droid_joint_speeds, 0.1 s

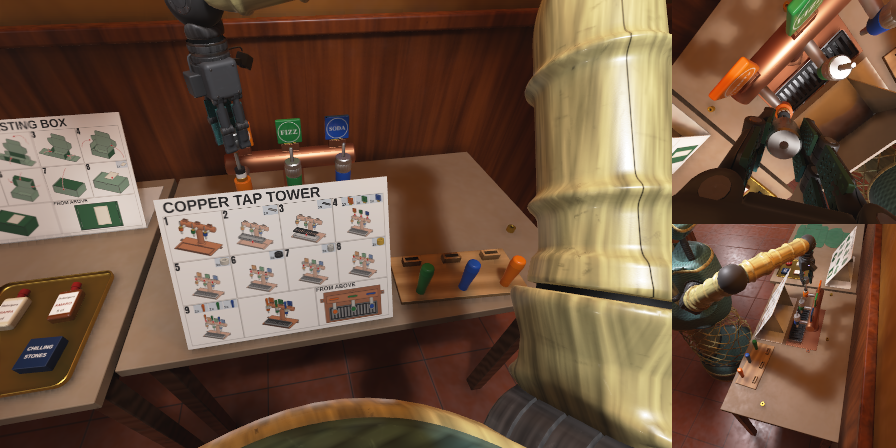R joints 135 27 55 98 -52 -78 -52, 724 -66 1023, 0 0 -100, -96 -28 0, 33. Torso joints 468. Base. Camera 126 -33 1321, 66 -29 -69, -40 -92 0

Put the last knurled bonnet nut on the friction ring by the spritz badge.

[-0.02, 0.01, -0.04, 0.05, -0.03, 0.08, 0.02, 0.99, 0.000, 0.000, 0.000, 0.00]
